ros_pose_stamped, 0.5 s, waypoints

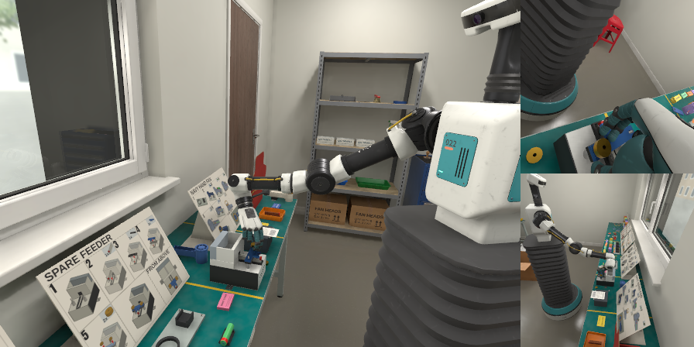R 447 -418 874, 0 0 -100, -26 97 0, 34, tips 15 22 124, 24 72 125, 6 71 125, -10 40 66, -21 39 59. Base. Camera 623 529 1424, -19 -94 -27, -98 18 4
pose: {position: {x: 0.4469, y: -0.4185, z: 0.8738}, orientation: {x: -0.130, y: 0.991, z: -0.001, w: 0.001}}
gripper: {position: 0.0343}
thumb: {thumb_x: 0.0150, thumb_y: 0.0221, thumb_z: 0.1238}
index: {index_x: 0.0239, index_y: 0.0716, index_z: 0.1254}
middle: {middle_x: 0.0063, middle_y: 0.0711, middle_z: 0.1251}
ring: {ring_x: -0.0099, ring_y: 0.0399, ring_z: 0.0657}
little: {little_x: -0.0212, little_y: 0.0395, little_z: 0.0591}
base: {forward: 0.0000, left: 0.0000, turn_left: 0.000}

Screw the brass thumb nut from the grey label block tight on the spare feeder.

pose: {position: {x: 0.4468, y: -0.4191, z: 0.8743}, orientation: {x: -0.129, y: 0.992, z: -0.001, w: -0.001}}
gripper: {position: 0.0129}
thumb: {thumb_x: 0.0150, thumb_y: 0.0331, thumb_z: 0.1238}
index: {index_x: 0.0239, index_y: 0.0596, index_z: 0.1254}
middle: {middle_x: 0.0063, middle_y: 0.0591, middle_z: 0.1251}
ring: {ring_x: -0.0100, ring_y: 0.0398, ring_z: 0.0657}
little: {little_x: -0.0209, little_y: 0.0395, little_z: 0.0591}
base: {forward: 0.0000, left: -0.0001, turn_left: 0.000}
